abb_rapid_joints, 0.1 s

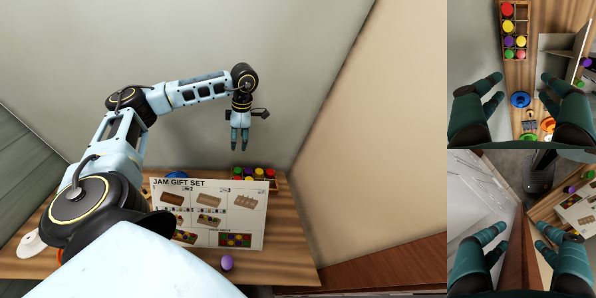R joints 19 132 25 130 -30 92 134, 263 -230 496, 0 0 -100, 0 100 0, 45, tips 19 -31 131, 19 30 131, -19 30 131, -19 -30 131. L joints 92 61 -81 103 -87 100 -101, 473 277 334, 0 0 -100, -80 -60 0, 59, tips 18 38 131, 19 -38 131, -19 -38 131, -19 38 131. Torso joints 842. Base. Head 40 45. Camera 117 51 706, 54 46 -71, 64 -77 0
T_ROB_R: MoveAbsJ [18.7,132.4,25.1,130.5,-29.8,91.8,134.2], vmax, fine, tool0;
T_ROB_R: g_MoveTo 45.3;
T_ROB_R: Set_thumb [18.6,-31.0,130.9];
T_ROB_R: Set_index [18.6,30.4,131.3];
T_ROB_R: Set_middle [-18.6,30.4,131.3];
T_ROB_R: Set_ring [-18.6,-30.4,131.3];
T_ROB_L: MoveAbsJ [91.9,60.5,-81.2,102.7,-86.7,99.6,-100.8], vmax, fine, tool0;
T_ROB_L: g_MoveTo 59.2;
T_ROB_L: Set_thumb [18.4,37.9,131.2];
T_ROB_L: Set_index [18.6,-37.6,130.8];
T_ROB_L: Set_middle [-18.6,-37.8,131.3];
T_ROB_L: Set_ring [-18.6,38.0,130.8];
Set_torso [841.7];
Set_base [0.0,0.0,0.0];
Set_head [40.0,45.0];

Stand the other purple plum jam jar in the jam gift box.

T_ROB_R: MoveAbsJ [18.9,132.5,25.3,130.6,-29.6,91.8,134.4], vmax, fine, tool0;
T_ROB_R: g_MoveTo 45.2;
T_ROB_R: Set_thumb [18.6,-30.6,131.0];
T_ROB_R: Set_index [18.6,30.8,131.3];
T_ROB_R: Set_middle [-18.6,30.8,131.3];
T_ROB_R: Set_ring [-18.6,-30.8,131.3];
T_ROB_L: MoveAbsJ [91.9,60.9,-81.2,103.1,-86.7,99.6,-100.8], vmax, fine, tool0;
T_ROB_L: g_MoveTo 59.7;
T_ROB_L: Set_thumb [18.1,37.2,131.0];
T_ROB_L: Set_index [18.6,-37.4,130.8];
T_ROB_L: Set_middle [-18.6,-37.6,131.3];
T_ROB_L: Set_ring [-18.6,38.4,130.8];
Set_base [-14.8,5.8,3.4];
